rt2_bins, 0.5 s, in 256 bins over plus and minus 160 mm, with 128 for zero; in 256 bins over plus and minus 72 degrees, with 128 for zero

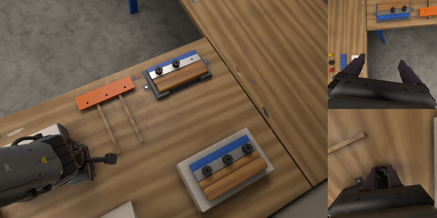R 89 -513 880, 0 0 -100, -18 -98 0, 33. L 529 -16 1107, 13 -40 -91, -96 18 -21, 94. Base. Camera 225 -660 1552, 21 30 -93, 89 -46 5

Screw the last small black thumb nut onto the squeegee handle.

0 128 128 143 128 128 128 255 128 128 128 128 128 128 0 128 128 128
